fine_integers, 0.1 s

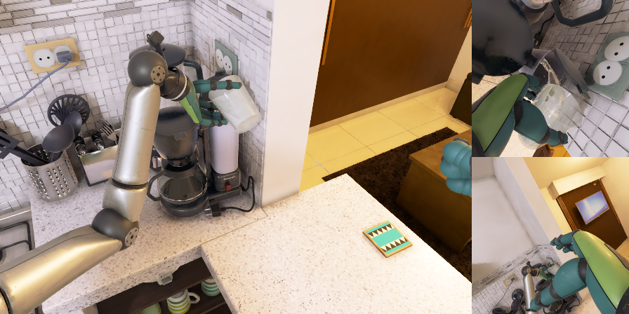R 417 -119 612, -21 96 -18, 87 27 40, 96, tips 15 -12 123, 21 106 124, 4 106 125, -13 107 122, -28 104 102. L 676 439 349, 94 -30 -18, 3 -45 89, 73, tips 15 -1 125, 21 -90 126, 4 -88 125, -13 -86 122, -27 -84 110. Camera 271 -150 767, 45 62 -64, 81 -59 0
41695,-11896,61162,-8682,-17296,-12583,9600,1493,-1201,12307,2112,10563,12425,394,10632,12533,-1256,10667,12163,-2815,10435,10223,67650,43877,34864,17610,7732,11965,7278,1488,-104,12526,2068,-8951,12560,407,-8813,12525,-1284,-8608,12198,-2746,-8406,10962

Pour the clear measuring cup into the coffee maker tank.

41686,-11896,61164,-8681,-17296,-12583,9600,1492,-1200,12307,2112,10562,12425,393,10631,12533,-1256,10666,12164,-2815,10434,10224,67570,44012,34882,17204,7995,11641,5817,1666,-3099,12427,2009,-6925,12454,461,-7839,12360,-1276,-8140,12186,-2747,-8464,10959
